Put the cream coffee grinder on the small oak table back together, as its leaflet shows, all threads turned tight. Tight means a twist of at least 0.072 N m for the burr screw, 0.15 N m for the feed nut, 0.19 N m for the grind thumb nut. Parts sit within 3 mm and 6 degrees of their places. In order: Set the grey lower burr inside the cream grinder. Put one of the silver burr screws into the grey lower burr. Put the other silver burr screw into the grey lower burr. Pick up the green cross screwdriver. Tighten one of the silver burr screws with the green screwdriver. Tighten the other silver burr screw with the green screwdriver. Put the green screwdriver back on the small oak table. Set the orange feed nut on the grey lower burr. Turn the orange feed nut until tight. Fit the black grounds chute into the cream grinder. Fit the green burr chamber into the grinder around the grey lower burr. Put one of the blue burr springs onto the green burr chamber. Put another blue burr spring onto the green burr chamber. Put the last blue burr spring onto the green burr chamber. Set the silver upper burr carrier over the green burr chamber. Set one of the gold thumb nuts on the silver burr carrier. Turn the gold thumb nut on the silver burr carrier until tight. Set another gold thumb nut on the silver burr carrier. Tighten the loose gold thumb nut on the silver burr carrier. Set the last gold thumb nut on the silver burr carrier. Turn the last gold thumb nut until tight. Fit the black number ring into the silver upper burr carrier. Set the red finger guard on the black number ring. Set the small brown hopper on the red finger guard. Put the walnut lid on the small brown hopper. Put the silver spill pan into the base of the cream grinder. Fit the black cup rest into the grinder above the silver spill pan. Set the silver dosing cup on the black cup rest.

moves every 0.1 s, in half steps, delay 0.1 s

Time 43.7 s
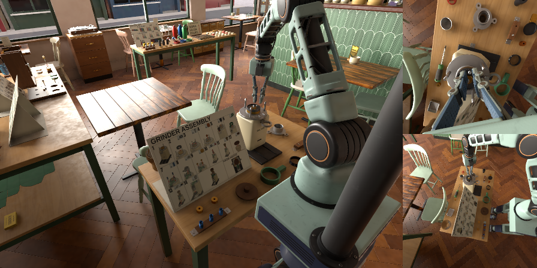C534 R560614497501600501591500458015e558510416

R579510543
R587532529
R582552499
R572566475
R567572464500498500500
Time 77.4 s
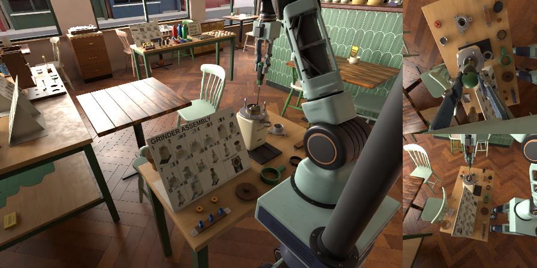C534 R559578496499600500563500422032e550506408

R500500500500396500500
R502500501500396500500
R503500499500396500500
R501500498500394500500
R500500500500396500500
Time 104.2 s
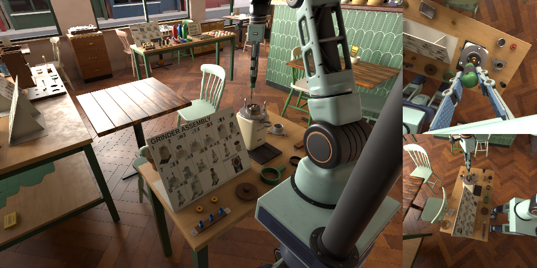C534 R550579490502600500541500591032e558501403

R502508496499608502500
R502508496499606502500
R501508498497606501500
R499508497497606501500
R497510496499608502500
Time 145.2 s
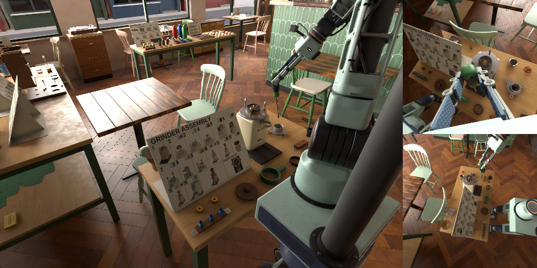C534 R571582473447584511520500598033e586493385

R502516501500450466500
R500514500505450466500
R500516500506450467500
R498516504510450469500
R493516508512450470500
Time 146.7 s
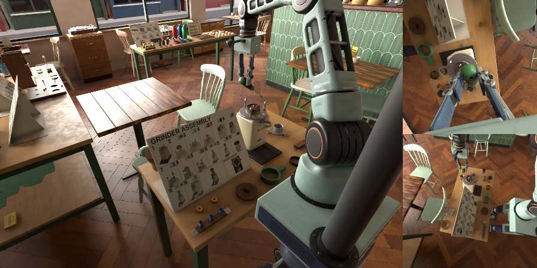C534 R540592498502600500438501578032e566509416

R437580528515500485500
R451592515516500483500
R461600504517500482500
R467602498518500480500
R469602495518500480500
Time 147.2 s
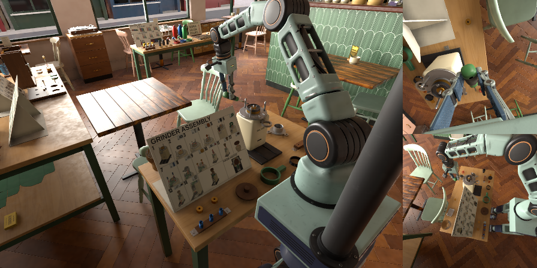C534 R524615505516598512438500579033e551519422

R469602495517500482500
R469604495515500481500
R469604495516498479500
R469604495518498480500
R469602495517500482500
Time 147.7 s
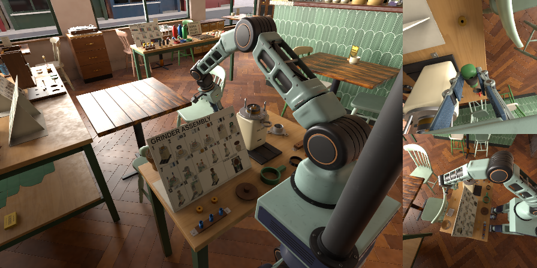C534 R514643504534590526438501578032e531533424

R474596497514500483500
R479590498512500486500
R488572498509500491500
R496552498
R500528500
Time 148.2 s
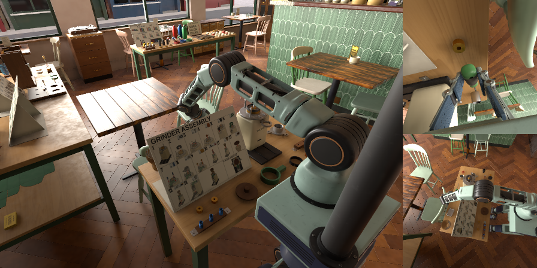C534 R507669503547581536438500579032e515556423

hold
hold
hold
hold
R500504500
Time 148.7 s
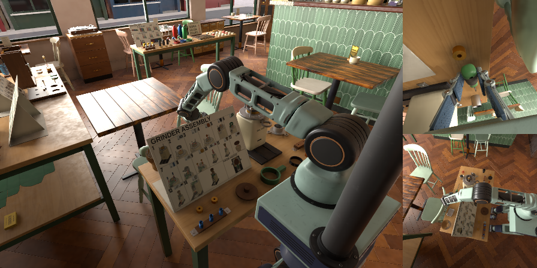C534 R507672503546581537438500579032e514559423

R500508500
R501510498
R498508499
R498506499
hold
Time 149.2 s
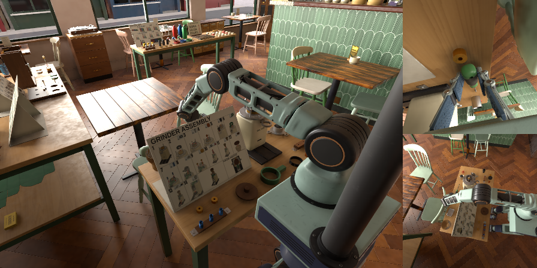C534 R507674503547580537438500579033e513561423

hold
R500502500499498502515
hold
R500500500500500500500
R500500500
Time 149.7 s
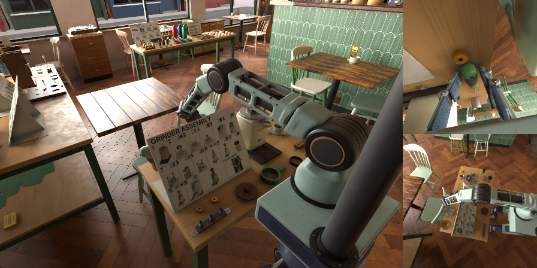C534 R507674503546581537438500578048e514561423

hold
hold
R500480500
R504460502
R516448513499504502500
R532448524495508504500
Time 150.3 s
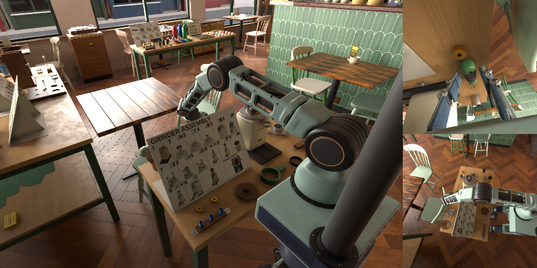C534 R507670503546580537438500578048e514557423

R551452541494514506500
R567454552493518508500
R573458558493518508500
R574456560495518509500
R572458557494518511500
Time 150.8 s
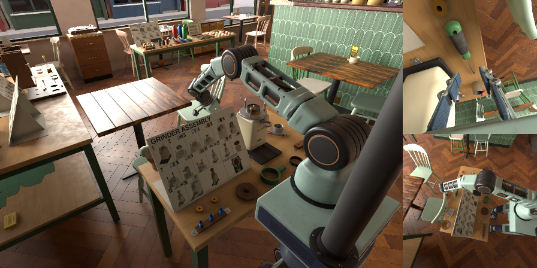C534 R522657515546585527448500586048e527552430

R574458556494520511500
R579462552497520510500
R584464546497520510500
R592468531496520512500
R597474518496520512500
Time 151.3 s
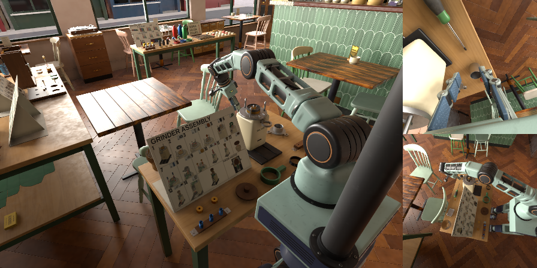C534 R543645530541590515465500594048e543558440

R598482503497520510500
R601488491499520511500
R600494479499520511500
R602496471499520511500
R597500468499520511500
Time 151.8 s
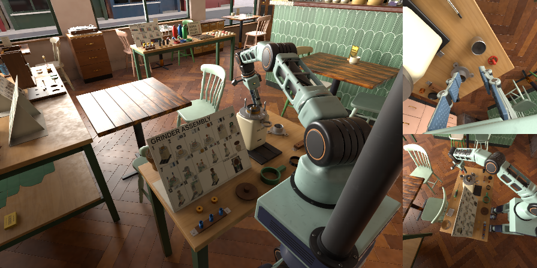C534 R571641530533594505484500599048e561552442

R596502465499520511500
R593506459499520511500
R588508450499520511500
R582512437501520512500
R571518427501520512500
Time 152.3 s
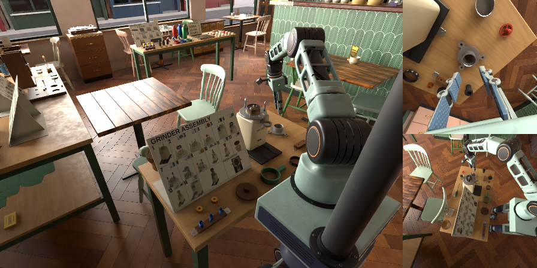C534 R597642519523597499503500600048e579540439

R558524418501520512500
R545528413501520512500
R533530409501520510500
R528532406501520510500
R528534406501518510500
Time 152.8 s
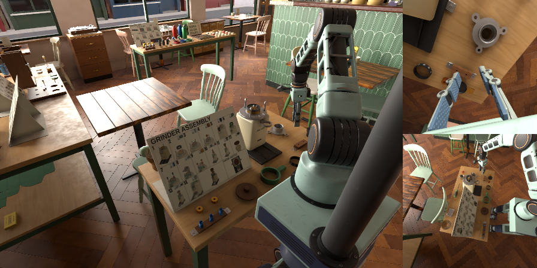C534 R612649497511599498522500597048e591527429

R528534406503518511500
R525534407503518511500
R524534413501518510500
R516536441501512507500
R508534473500506504500
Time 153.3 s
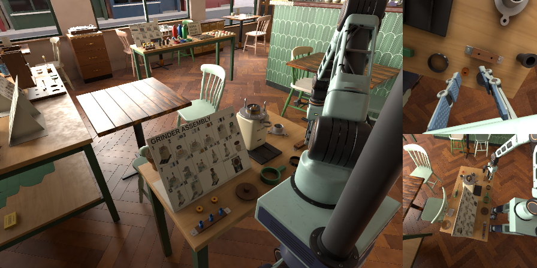C534 R620659471502600500539499592048e602520419

R503520490
hold
R500500500
hold
hold
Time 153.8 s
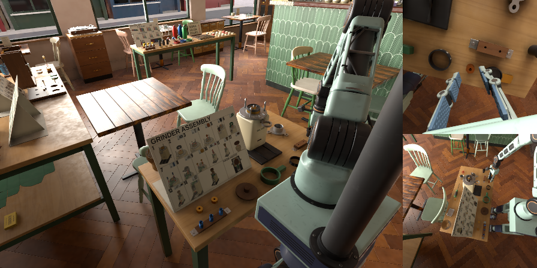C534 R621663467500600500542500591048e605522419

hold
R502516501
R502532501
R502540501501500498500
R502538501
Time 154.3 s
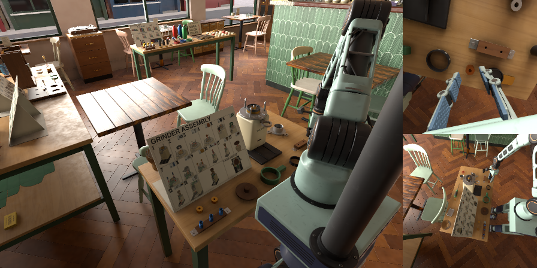C534 R621667467499600500542500591048e606524421

R501530498
R500520500
R500510500
hold
R500500500
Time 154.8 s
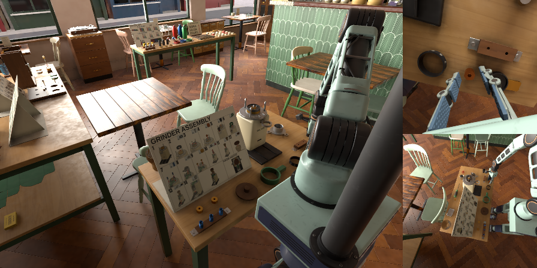C534 R622674467500600500542500591048e607529424

R500500500500500500465
hold
hold
hold
hold
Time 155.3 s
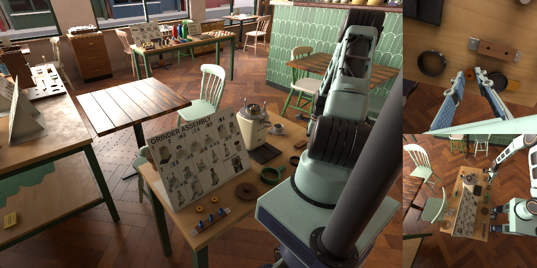C534 R622674467500600500542500591024e607529424

hold
hold
hold
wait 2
R498482499500498500500
R494460499500496500500
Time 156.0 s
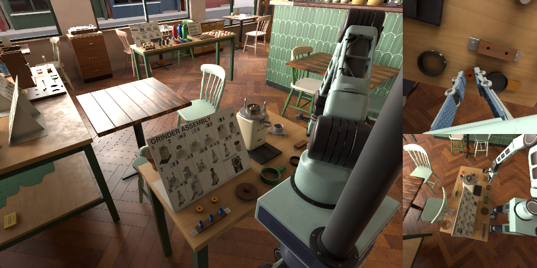C534 R622674467500600500542500591024e607529424

R478442499499484502500
R459432501499470502500
R447426501498462499500
R441422500498458499500
R438422501499456502500
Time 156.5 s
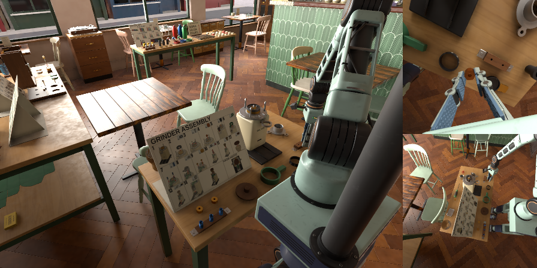C534 R612656467501600500518500598024e601517417

R438422501499456502500
R438422501499456502500
R438422501499456502500
R438424505499454502500
R433426511499454502500
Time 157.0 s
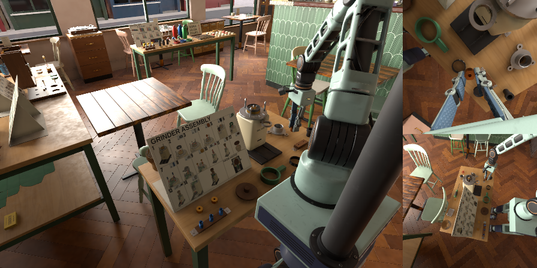C534 R595634467500600501475500597024e593504405

R430432521497454501500
R428438532500452500500
R429448543500452500500
R427456551499452502500
R427464559499454502500
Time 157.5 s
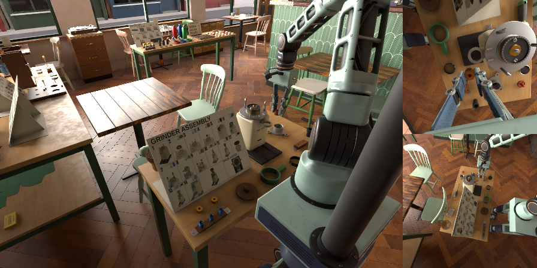C534 R575617475501600500435500576024e587500401

R427470563500456500500
R429474564502458501500
R436482559502460501500
R458504541502472501500
R478524520502488501500
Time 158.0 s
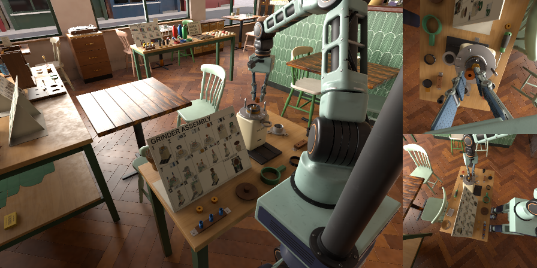C534 R556610491500600500410500544024e583508413

R494520506502496501500
R500506500
hold
hold
hold
R500504500
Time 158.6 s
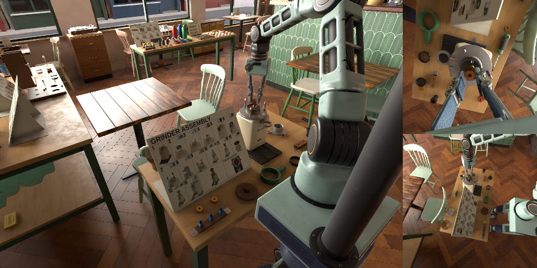C534 R554613493500600500409500541024e583510416

R500506500
R500508500
R500510500
R500510500
R500508500503500499500
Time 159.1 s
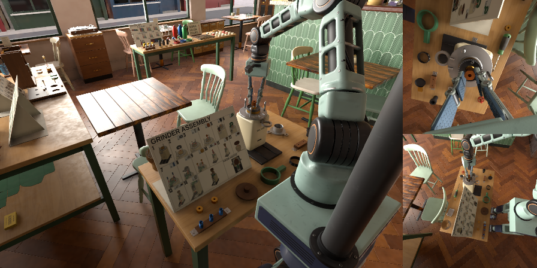C534 R554615493500600500409500541024e583511417

R500508500
R498508499500500500500
R500508500
R500506500
hold
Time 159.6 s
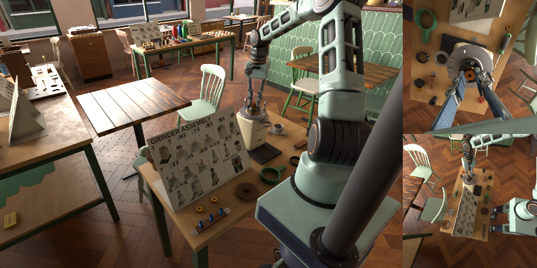C534 R554617493500600501409500541023e583511417

R500500500
hold
hold
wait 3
R500500500500538500500
R500500500500576500500
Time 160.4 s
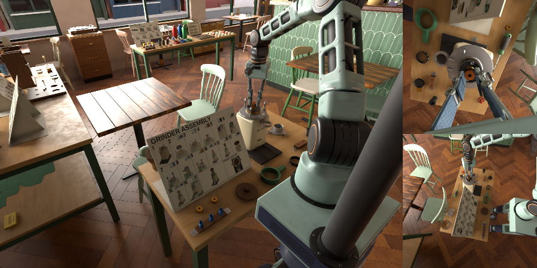C534 R554617493500600501411500545023e583511417

R498500499500594500500
R498500499500604500500
R498500499500606500500
R498500499500606500500
R498500499500606500500
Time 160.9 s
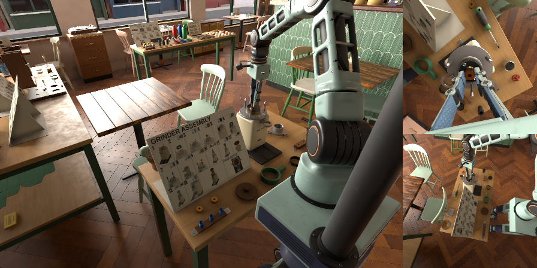C534 R554617493500600500484500599023e576509416

R498500499500608500500
R498500499500608500500
R498500499500606500500
R498500499500606500500
R498500499500608500500
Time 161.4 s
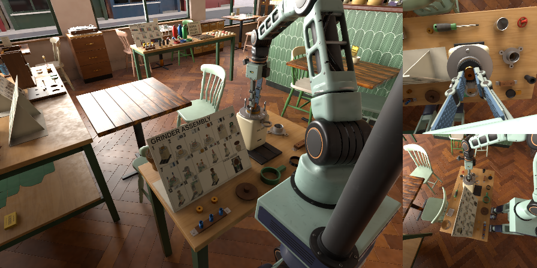C534 R554617493499600500577500564023e569508415

R497500501500608500500
R497500501500608500500
R497500501500606500500
R497500501500608500500
R497500501500608500500
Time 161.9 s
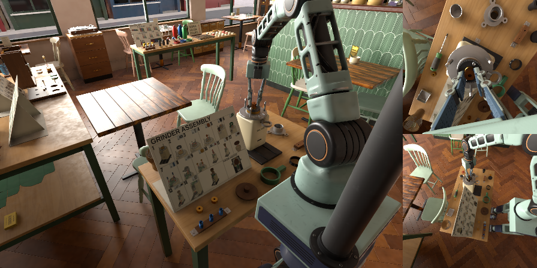C534 R554617493499600500594501467023e561508414

R497500501500608500500
R497500501500606500500
R497500501500608500500
R497500501500608500500
R499500502501608498500
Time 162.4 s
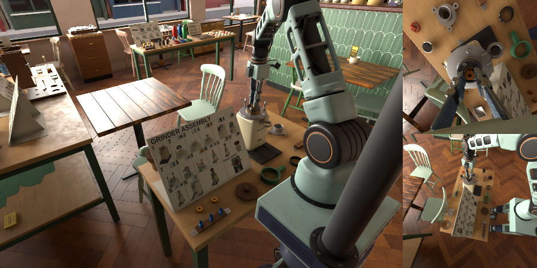C534 R554617493499600501521501402023e553509413

R500500500501608498500
R502500501500606500500
R500500500500598500500
R500500500501586498500e481504497
R501500498501550498500
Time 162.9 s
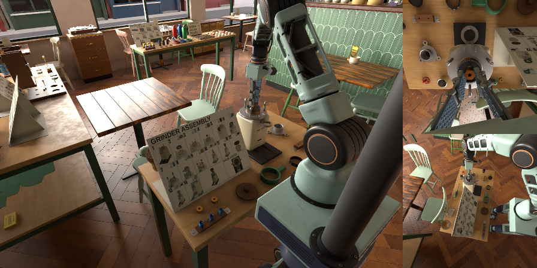C534 R554617493500600501430501428023e545511412

R501500498500516500500
hold
hold
R501500498500462500510
R501500498500424500509
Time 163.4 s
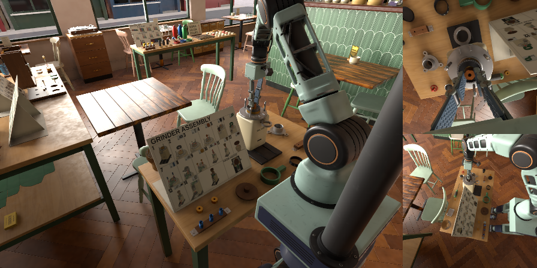C534 R554617493500600501423501436023e545512412

R500500500500404500500
R499500502500396500500
R500500500500394500500
R500500500500392500500
R500500500500390500500
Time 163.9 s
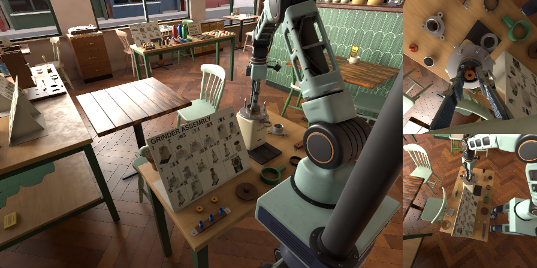C534 R554617493499600501507501400032e552510413

R500500500500392500500
R500500500500392500500
R500500500500392500500
R500500500500392500500
R501500498500394500500
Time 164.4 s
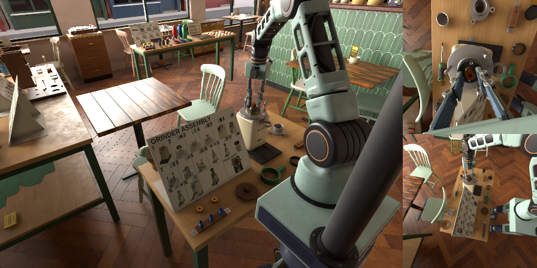C534 R554617493499600501590501456032e559508414

R501500498500392500500
R500500500500392500500
R500500500500392500500
R500500500498392499500
R500500500498392499500
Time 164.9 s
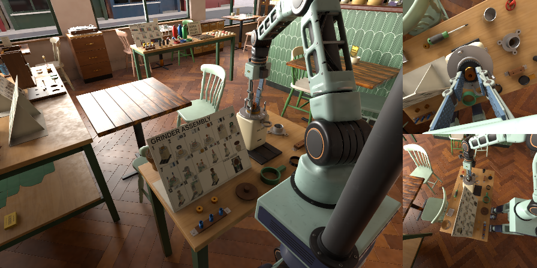C534 R554617493499600501584500555032e566508414

R500500500500392500500
R500500500500392500500
R500500500500392500500
R500500500500392500500
R500500500500392500500
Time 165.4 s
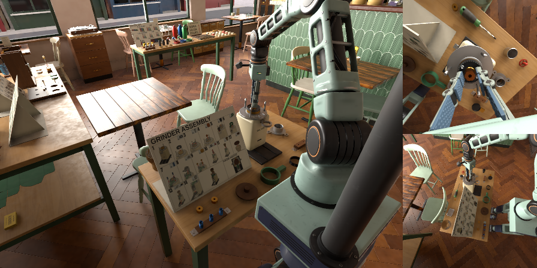C534 R554617493500600501495499600032e573509416

R500500500500392500500
R499500502498394499500
R500502500498400499500
R500502500500420500480
R500500500500486500500
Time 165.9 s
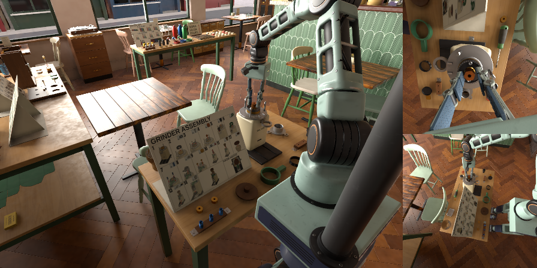C534 R554618493501600501415500552032e580511417

R500500500500556500500
R500500500500592500500
R500500500502604501500
R500500500502610501500
R498500499500610500500
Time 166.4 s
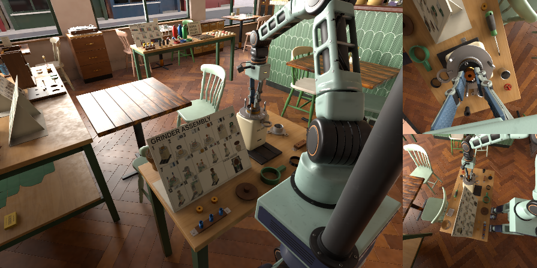C534 R554618493500600501461500592024e577510417

R498500499500608500500e480498496
R498500499500608500500
R498500499500608500500
R498500499500610500500
R498500499500608500500
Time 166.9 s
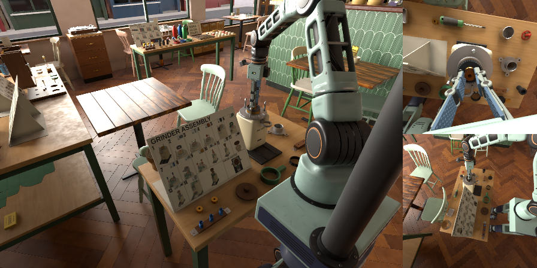C534 R554618493500600500561500580024e570509415

R498500499500606500500
R498500499500606500500
R498500499500608500500
R498500499500608500500
R498500499500608500500
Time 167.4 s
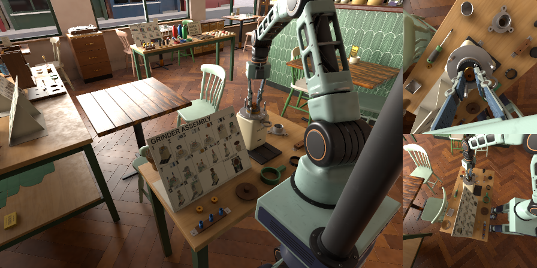C534 R554618493499600500599501489024e563509414

R497500501502610501500
R497500501502608501500
R497500501500606500500
R497500501500608500500
R497500501500608500500
